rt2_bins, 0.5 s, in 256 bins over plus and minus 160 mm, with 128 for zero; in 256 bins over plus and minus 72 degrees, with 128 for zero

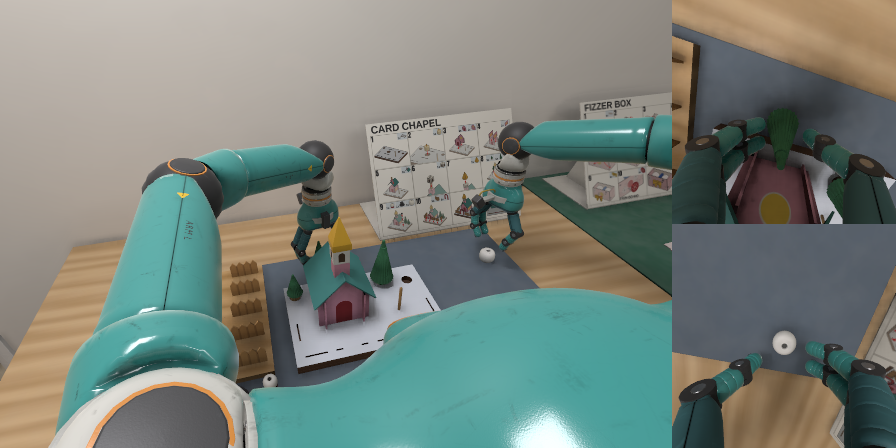R 514 -343 900, 0 -1 -100, 97 25 0, 47, tips 0 -33 146, 12 31 147, -12 31 147. L 565 52 889, -1 0 -100, 26 -97 -1, 41, tips 0 30 145, 12 -28 146, -12 -28 147. Base. Camera -70 156 1429, 80 -18 -58, -24 -97 -3

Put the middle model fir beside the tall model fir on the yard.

0 128 128 128 128 128 128 159 128 128 128 128 128 128 128 128 128 128 128 124 128 128 128 187 128 124 128 128 131 128 128 132 128 128 128 128
